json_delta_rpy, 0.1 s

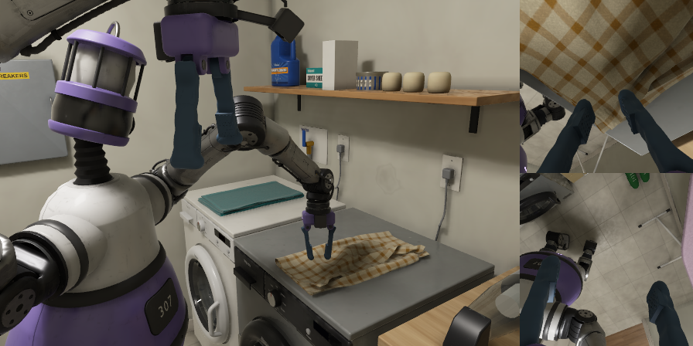R 409 -260 508, 0 0 -100, 0 -100 0, 100. L 453 357 73, 4 -15 -99, 97 26 0, 30. Camera 563 -624 582, -26 93 -26, 97 26 -3

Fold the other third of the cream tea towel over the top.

{"right": {"position": {"x": 0.0, "y": 0.1, "z": 0.0}}, "left": {"position": {"x": 0.0, "y": 0.1, "z": 0.0}}}
